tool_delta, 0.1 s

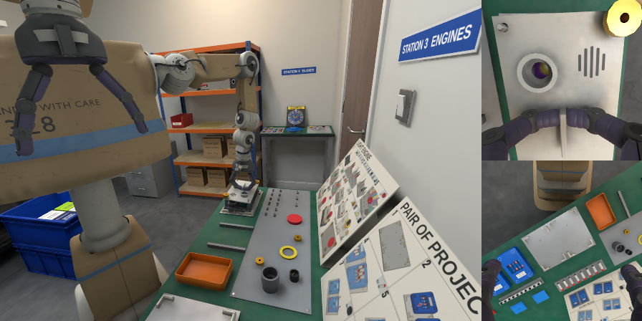R -227 59 319, 0 100 0, 75 0 66, 126, tips 0 -74 146, 0 74 147. L -21 448 850, -8 100 2, -96 -8 27, 1, tips 0 10 129, 0 -7 130. Base. Camera 1287, -2 34 94, 100 7 0

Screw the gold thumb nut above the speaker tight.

R500500500500500500500 L499501497503500500499t500484490i500523483 B500500500
